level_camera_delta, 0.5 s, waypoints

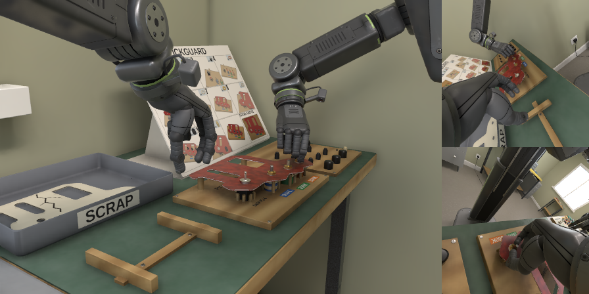R 158 242 773, -1 100 -7, 0 -7 -100, 4, tips 15 27 90, 15 51 91, 5 36 62, -9 34 55, -18 33 50. L -39 165 531, 0 100 0, -52 0 -85, 40, tips 13 -13 104, 20 -66 105, 6 -65 105, -8 -34 56, -18 -33 50. Base. Camera 273, 0 26 96, 100 -1 0

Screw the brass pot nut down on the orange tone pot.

R502500503499620500496t500502499i501497498m500500497r500500498l500500499 L501500500500500500499t500500500i500501500m500499500r499500500l500500500 B500500500
